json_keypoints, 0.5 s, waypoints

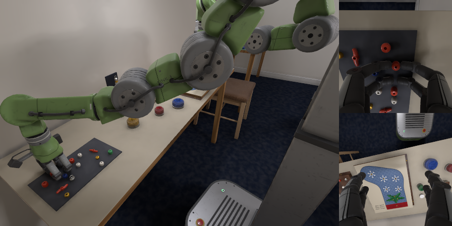R 451 -246 206, 0 0 -100, 0 100 0, 126, tips 18 -74 147, 18 74 147, -18 74 147, -18 -74 147. L 487 538 2, 0 0 -100, 99 16 0, 14, tips 18 16 131, 18 -15 131, -18 -10 131, -18 11 131. Base. Camera -62 567 495, 57 -61 -55, -74 -67 -2
{"right": {"points": [450.9, -246.4, 326.2, 450.9, -319.5, 206.3, 450.9, -173.4, 206.2], "thumb": [18.4, -73.8, 146.7], "index": [18.4, 73.6, 146.7], "middle": [-18.4, 73.6, 146.7], "ring": [-18.4, -73.6, 146.7]}, "left": {"points": [486.3, 538.2, 122.0, 503.7, 541.0, 2.1, 469.9, 535.4, 2.0], "thumb": [18.4, 15.6, 131.2], "index": [18.4, -14.6, 131.1], "middle": [-18.4, -10.3, 130.6], "ring": [-18.4, 10.6, 130.7]}, "base": [0.0, 0.0, 0.000]}

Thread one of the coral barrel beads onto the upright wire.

{"right": {"points": [451.2, -246.2, 326.2, 451.2, -319.2, 206.2, 451.2, -173.1, 206.3]}, "left": {"points": [486.5, 538.3, 121.3, 496.9, 540.0, 1.4, 477.1, 536.8, 1.3], "thumb": [18.4, 10.9, 128.7], "index": [18.4, -8.2, 127.6], "middle": [-18.4, -1.9, 127.3], "ring": [-18.4, 2.2, 127.4]}}
